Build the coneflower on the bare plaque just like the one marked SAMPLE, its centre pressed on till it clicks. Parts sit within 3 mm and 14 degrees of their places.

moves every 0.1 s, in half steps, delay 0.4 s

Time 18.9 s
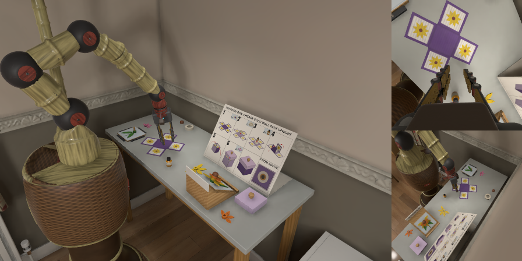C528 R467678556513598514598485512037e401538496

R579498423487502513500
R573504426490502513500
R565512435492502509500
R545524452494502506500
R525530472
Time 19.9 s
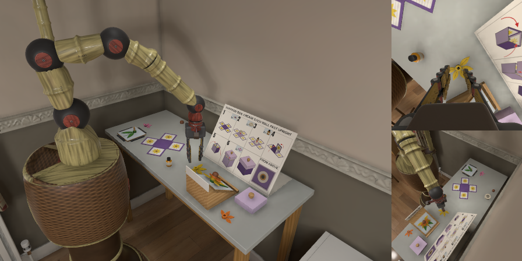C528 R502684522500600501600500510037e428545495

hold
R500512497
R500526497
R500536497499500501500
R501534499
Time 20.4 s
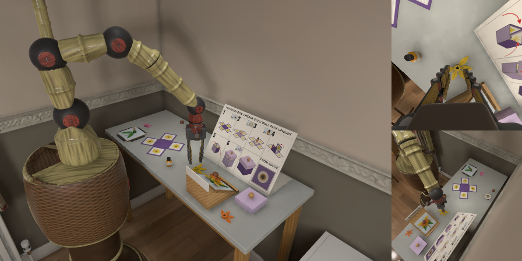C528 R502684522500600500600500510037e429543496

R501528499
R497520497501500499479
R497512497
Re520500508
hold
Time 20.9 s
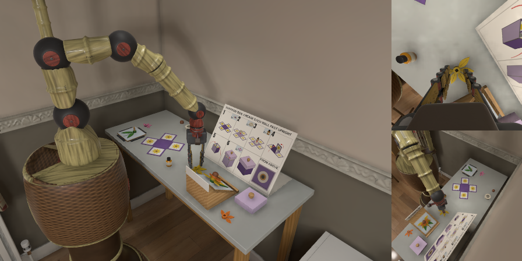C528 R503692522499600499600501510037e434548498

R499498499
hold
hold
hold
R500498497500500500495
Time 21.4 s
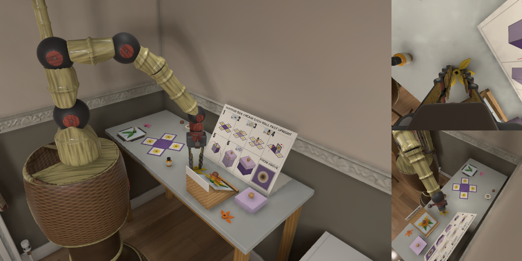C528 R502695522500600500600500510021e435548498

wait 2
R499476499
R497450500500504500500
R487426510500514500500
R470420521499524501500
R451436544499530501500
R435462562500532500500
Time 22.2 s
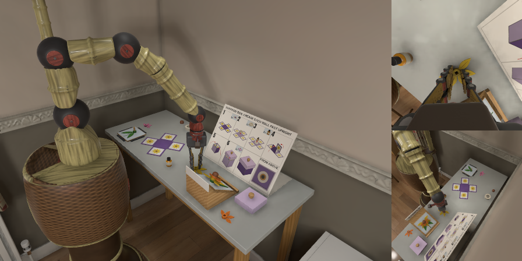C528 R503692522500600500600500509020e433546497

R422486572500532503500
R418494574501534501500
R418498574501534501500
R418498574501534501500
R418498574501534501500
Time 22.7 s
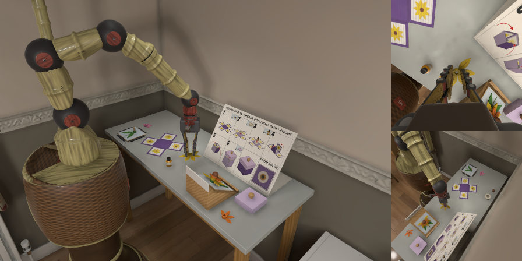C528 R492678532501600499599499486020e421537500

R418498574501534501500
R420498575501532501500
R420498575501532501500
R417498575501534501500
R417498575503534503500
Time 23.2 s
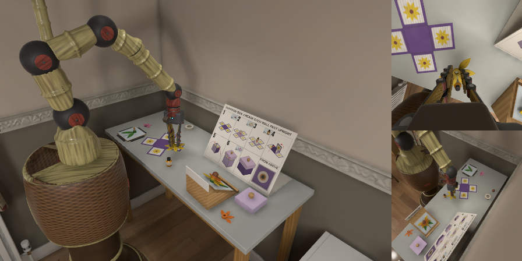C528 R471678552501600499590499457020e413535506

R420498575503534503500
R420498575501534501500
R420498575503534500500
R418498574503534500500
R418498574501534501500
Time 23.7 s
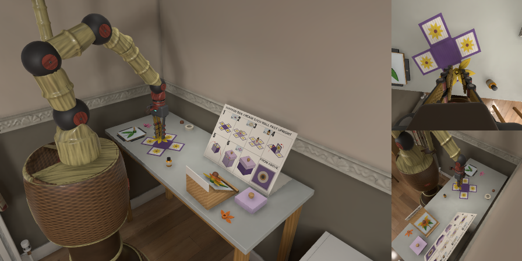C528 R452678571501600499575499434020e407534512

R418496577501534501500
R418498577501532501500
R418500574501532501500
R424500571501532501500
R431502564503530500500
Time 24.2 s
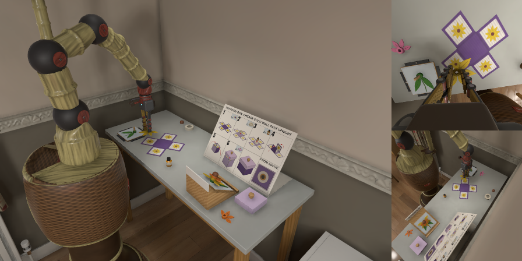C528 R432678590501600499552499415020e401536521

R446510548503524500500
R463516531501516501500
R480512514501510501500
hold
hold
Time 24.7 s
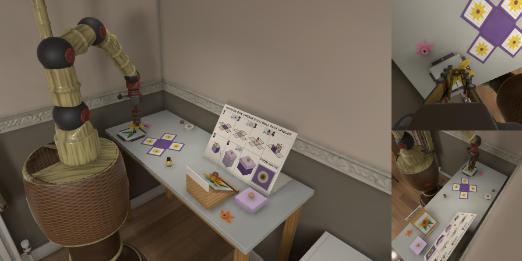C528 R411678611501600499524499403020e394541535

hold
R496502496501498501500
R494506497
R496508496
R497506497
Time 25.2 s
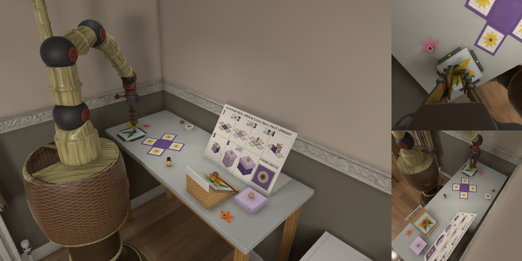C528 R408681614500600500518500402020e393542536

R500508497
R500510497
R500516497
R499518499
R499520499
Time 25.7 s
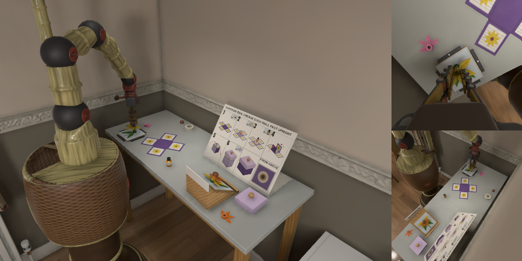C528 R407683614499600500519500402020e393543537

R497520497
R497516497
R499508499
hold
hold
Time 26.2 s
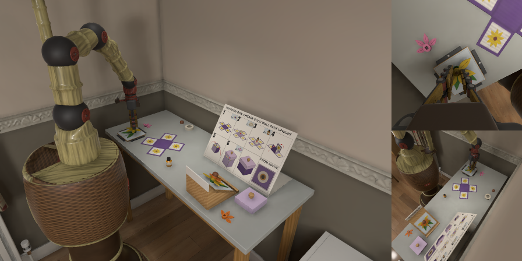C528 R407688614499600500519500402020e394546540

R499498499500500500517
hold
hold
hold
R499496496
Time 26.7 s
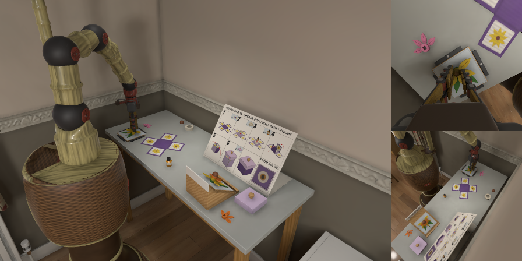C528 R407690614499600500519500402020e394547540

hold
hold
hold
hold
hold
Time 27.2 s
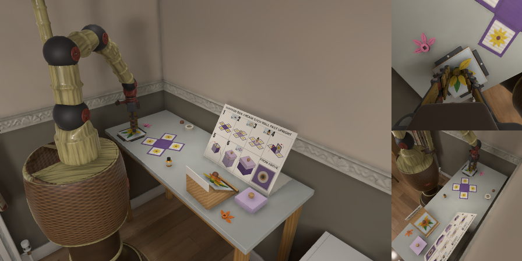C528 R407690614499600500519500402037e394547540

R499474499
R503452494501502499500
R518436479504508499500
R538442453507514499500
R558460433514516497500
R568480421518518496500
R572490413518520493500
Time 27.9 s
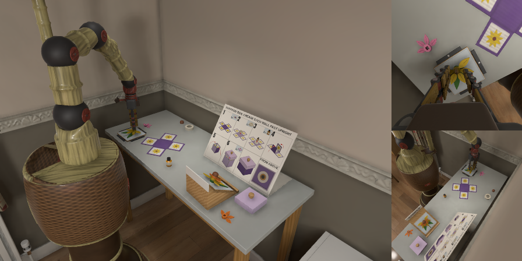C528 R409683612500600501517501401037e394542536

R573492415516520493500
R573490415510518493500
R573490415503518494500
R572486413497520497500
R572486411493520501500
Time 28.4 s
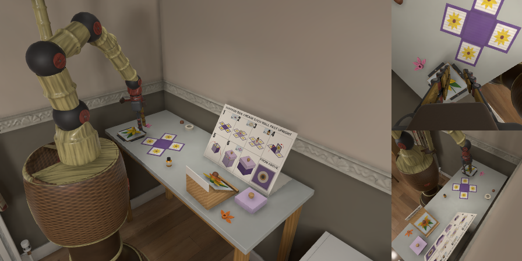C528 R426677593505599516500516401037e396533515

R572484411490520501500
R572484411492520500500
R569482411492520500500
R569482411494520500500
R572480413496520499500
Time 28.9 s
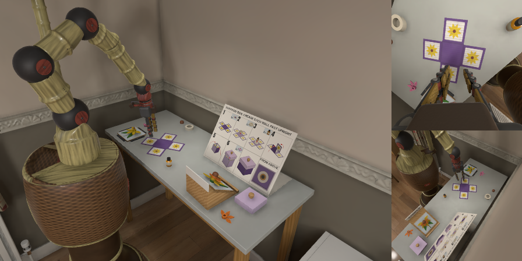C528 R443675572508599515485516402037e399529504

R573480412496520499500
R575480413496518499500
R575480413496518496500
R576480415497520494500
R577478416499520493500
